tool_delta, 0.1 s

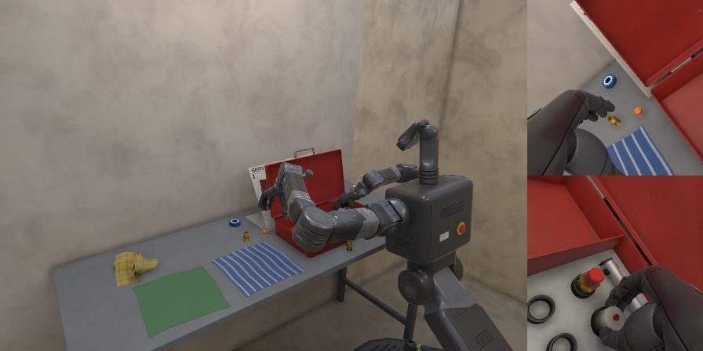R 360 731 1470, -1 100 3, -88 -3 48, 24, tips 15 28 124, 24 66 125, 6 68 125, -10 43 56, -22 42 51. L 44 611 1269, 0 100 0, 54 0 -84, 96, tips 15 12 123, 21 -106 124, 4 -106 125, -13 -107 122, -28 -104 102. Base. Camera 782, 0 34 94, 100 1 0

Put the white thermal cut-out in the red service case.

R500500504500500500485t501517495i499492498m500490497r500500500l501499501 L500500500 B500500500
